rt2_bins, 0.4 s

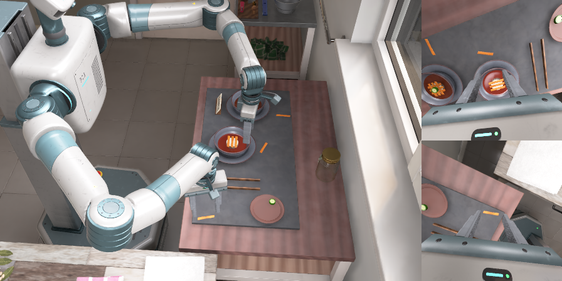R 538 -267 68, 0 0 -100, -94 -33 0, 64. L 645 66 91, -1 0 -100, -10 -99 0, 62. Base. Camera 677 -1031 1255, -10 66 -74, 99 14 -1

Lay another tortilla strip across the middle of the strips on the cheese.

0 128 128 128 128 128 128 128 164 132 114 128 128 96 131 128 128 128
